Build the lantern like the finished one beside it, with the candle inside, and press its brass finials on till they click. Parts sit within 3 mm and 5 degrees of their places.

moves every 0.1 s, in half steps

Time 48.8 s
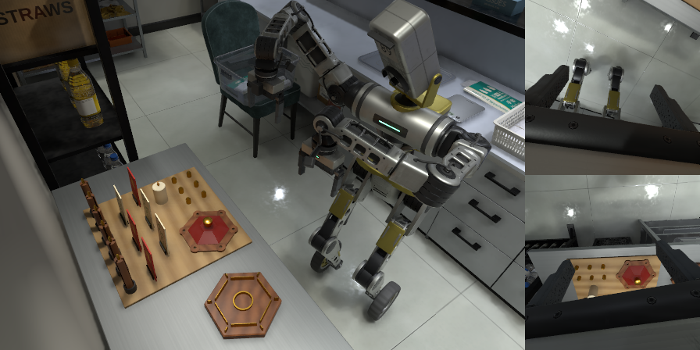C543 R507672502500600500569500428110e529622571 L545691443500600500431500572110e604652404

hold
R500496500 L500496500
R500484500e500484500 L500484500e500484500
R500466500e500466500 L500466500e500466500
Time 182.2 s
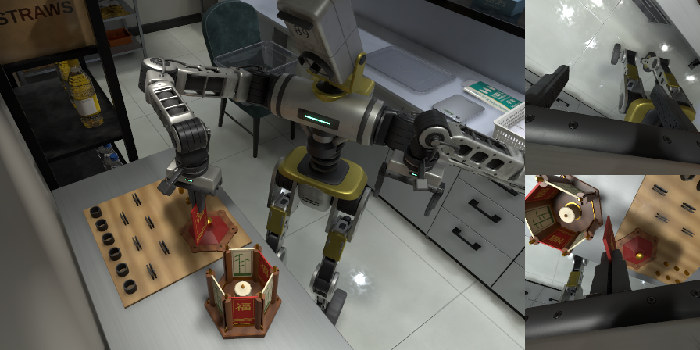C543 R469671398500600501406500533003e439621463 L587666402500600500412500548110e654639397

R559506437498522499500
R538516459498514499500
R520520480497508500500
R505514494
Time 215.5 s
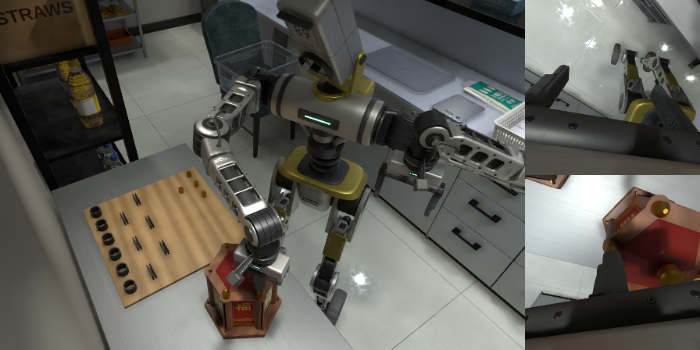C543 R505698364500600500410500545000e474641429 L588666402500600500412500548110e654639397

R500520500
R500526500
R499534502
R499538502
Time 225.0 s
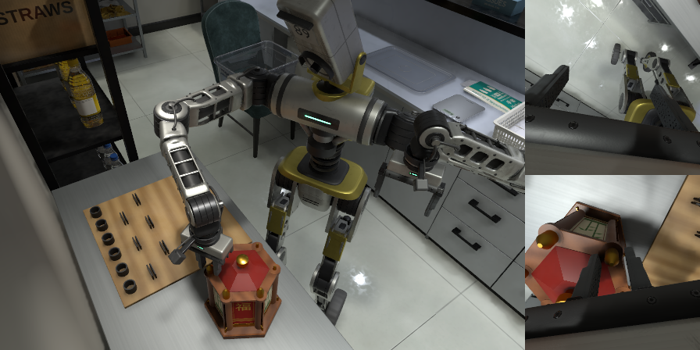C543 R474703379500600500410500544033e447641446 L588666402500600500412500548110e654639397

R498502499
R498498499
R500482500
R500466500
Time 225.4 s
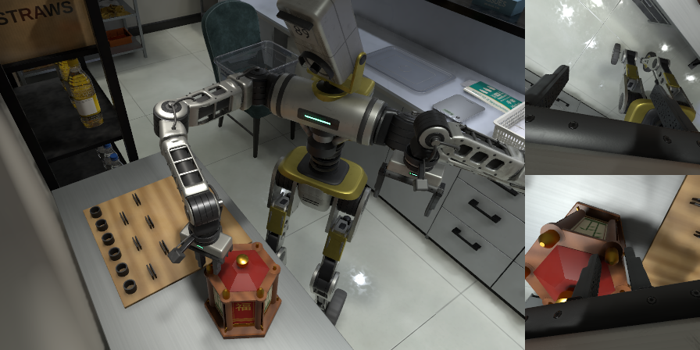C543 R474701379500600500410500544033e447640446 L587666402500600500412500548110e654639397

R500468500
R500482500
hold
R500498500
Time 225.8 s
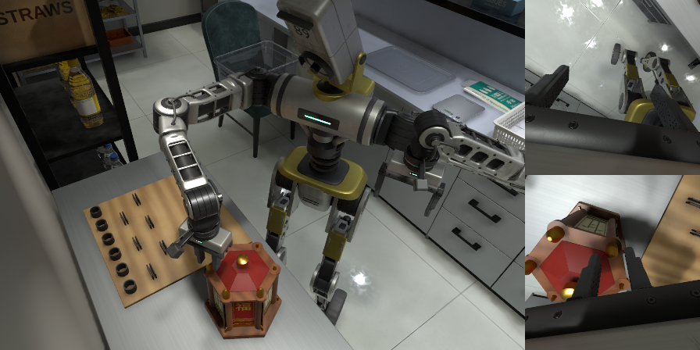C543 R474698379500600500410500544033e447638446 L588666402500600500412500548110e654639397

R500500500500500500467
hold
R500500500
hold
R500502500
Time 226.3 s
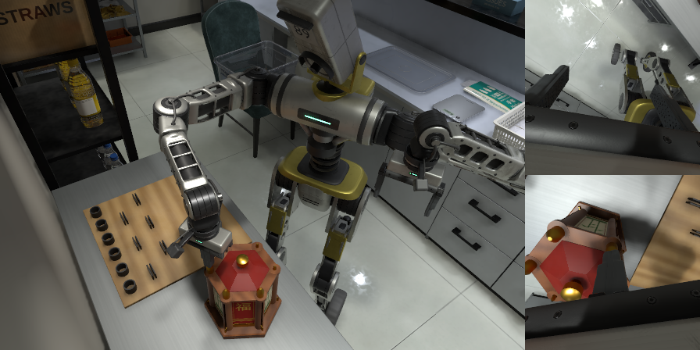C543 R474698379500600500410500544000e447638446 L588666402500600500412500548110e654639397

R500510500
R500520500
R500524500
R499534502
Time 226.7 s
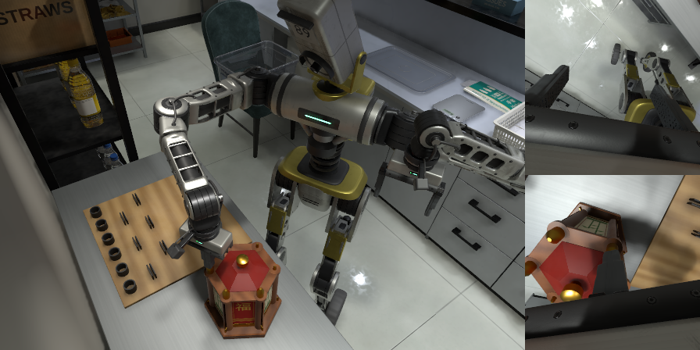C543 R474699379500600499410501544000e447639446 L588666402500600500412500548110e654638397

R499538502
R499544504
hold
R496544505
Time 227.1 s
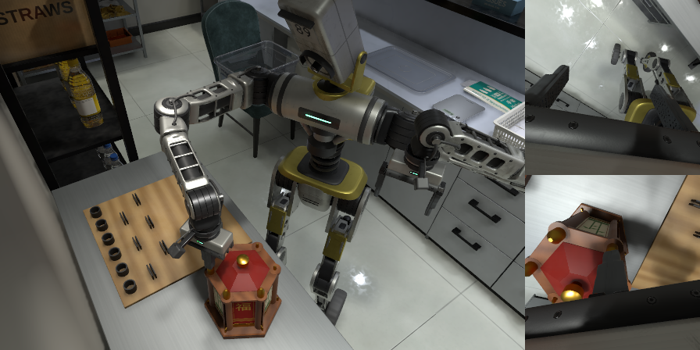C543 R474699379500600497410501544000e447639446 L588666402500600500412500548110e654638397

hold
hold
R496532505
R496516505
R498490503
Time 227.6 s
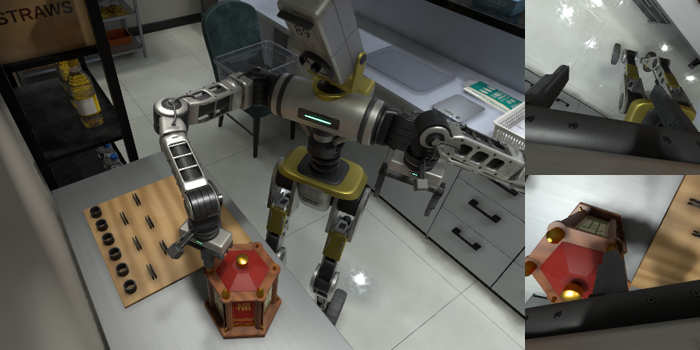C543 R474699379500600499410501544000e447639446 L588666402500600500412500548110e654639397

R498466506
R492456524
R483472547
R472498571
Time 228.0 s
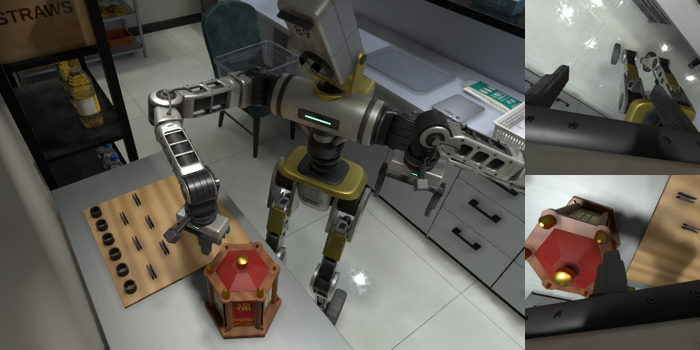C543 R471692386500600499410500544000e443636451 L588666402500600500412500548110e654639397

R466518589
R463530597
R463536597502500501535
R464538595e458510591
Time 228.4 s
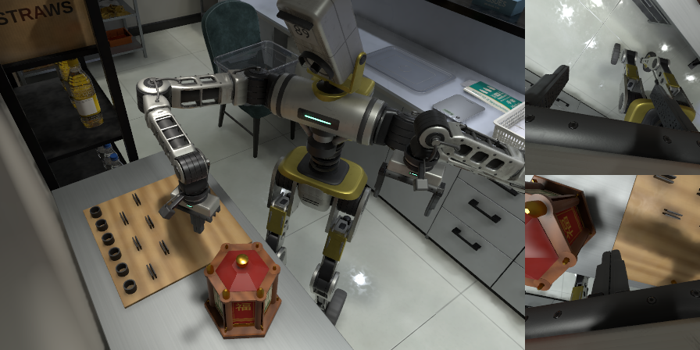C543 R464699407499600500410500544016e432638469 L588666402500600500412500548110e654639397

R464540595501500498500e466514589
R465544594e471516596
R465548594
R465548591
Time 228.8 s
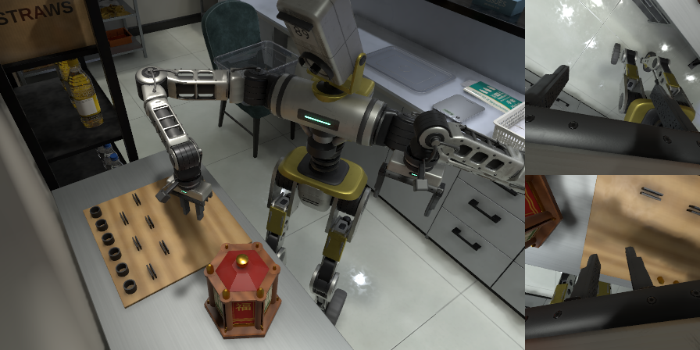C543 R456708428500600499410501545035e426641490 L588666402500600500412500548110e654639397

R465548591
R466552592
R466552589
R467556585
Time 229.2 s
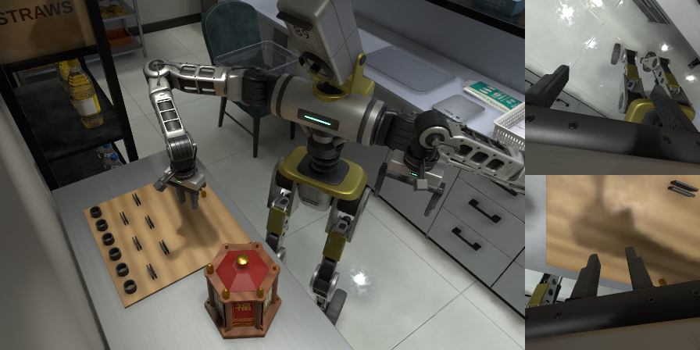C543 R449720447500600500410501544035e427646512 L588666402500600500412500548110e654639397

R468560583
R472562574
R478558563
R485546541
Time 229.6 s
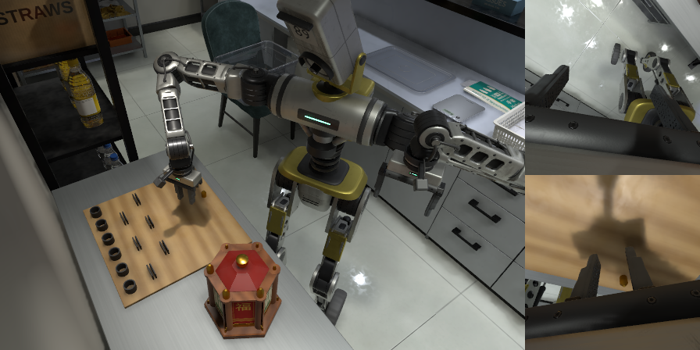C543 R444732463500600500410500544035e431649527 L588666402500600500412500548110e654639397

R491532518
R496518505
hold
hold
hold
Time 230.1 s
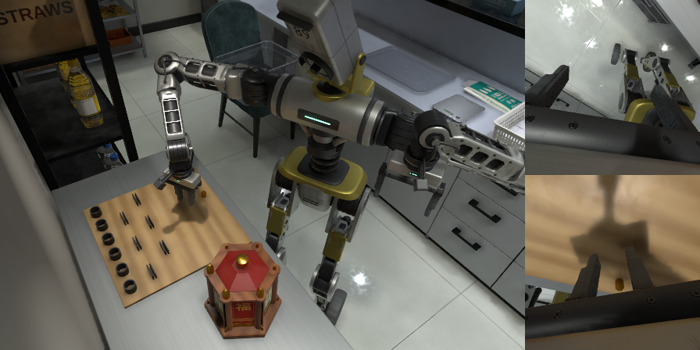C543 R444736464500600500410500544035e431649528 L588666402500600500412500548110e654639397

B496500500
B483500500
B467500499
B457500499
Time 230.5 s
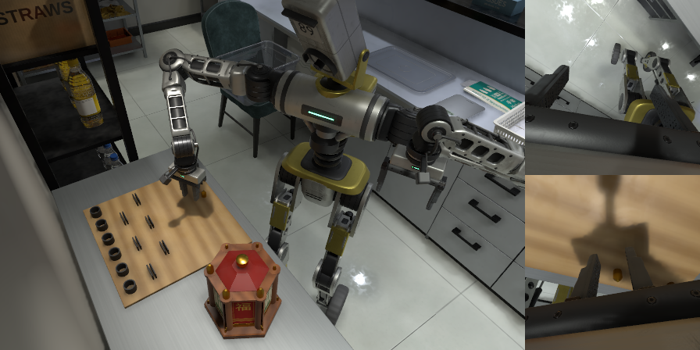C543 R448736472500600500410500545035e435649534 L592666410500600500412500548110e657639403

B455500500
B463500500
B479500500
hold
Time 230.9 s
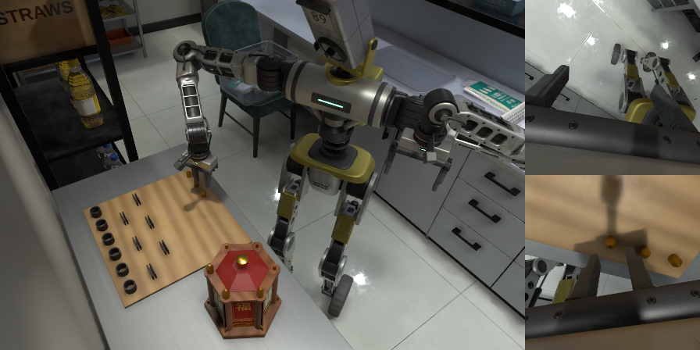C543 R455735484500600500411500545035e442649548 L599666422500600499412500548110e665639417

R498502496
hold
hold
hold
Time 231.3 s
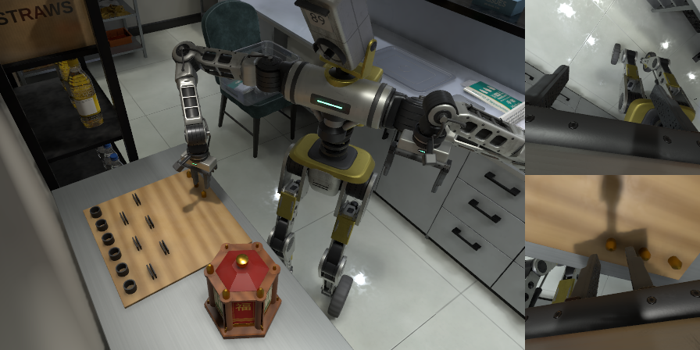C543 R454735483500600500410500545035e442649547 L598666421500600500412500548110e664639416

hold
hold
hold
R502512501
R504524501
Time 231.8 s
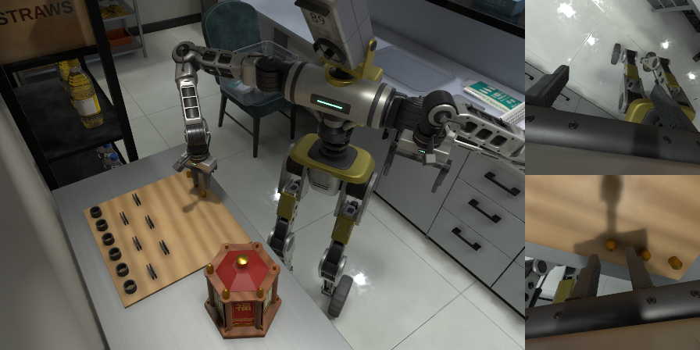C543 R454736483500600500411500545035e442649547 L598666421500600500412500548110e664639416

R504538501
R503546502
R502542501
R502532501
